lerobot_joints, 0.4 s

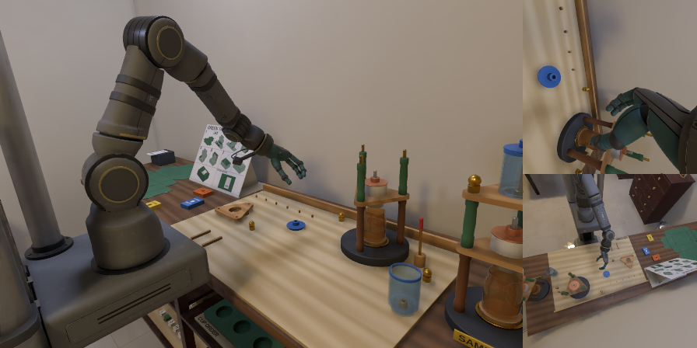R joints 9 20 23 118 -93 37 65, 524 -7 205, 10 -60 -79, 98 17 -1, 49, tips 13 9 105, 18 70 106, 4 70 105. Torso joints 568. Base. Camera -94 -618 492, 60 74 -30, 76 -65 -8
{"j1.pos": 8.6, "j2.pos": 20.0, "j3.pos": 23.2, "j4.pos": 118.4, "j5.pos": -92.7, "j6.pos": 37.2, "j7.pos": 64.9, "grip.pos": 61, "thumb_x.pos": 12.9, "thumb_y.pos": 8.6, "thumb_z.pos": 104.6, "index_x.pos": 17.5, "index_y.pos": 69.8, "index_z.pos": 105.6, "middle_x.pos": 3.8, "middle_y.pos": 70.2, "middle_z.pos": 105.4, "t1.pos": 568.1, "forward.pos": 0.0, "left.pos": 0.0, "turn_left.pos": 0.0}

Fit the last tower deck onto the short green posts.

{"j1.pos": 1.9, "j2.pos": 29.0, "j3.pos": 29.9, "j4.pos": 115.0, "j5.pos": -88.3, "j6.pos": 40.6, "j7.pos": 80.1, "grip.pos": 60, "thumb_x.pos": 13.0, "thumb_y.pos": 8.3, "thumb_z.pos": 104.6, "index_x.pos": 17.5, "index_y.pos": 70.0, "index_z.pos": 105.6, "middle_x.pos": 3.8, "middle_y.pos": 70.3, "middle_z.pos": 105.4, "t1.pos": 567.9, "forward.pos": 0.0, "left.pos": 0.1, "turn_left.pos": 0.0}
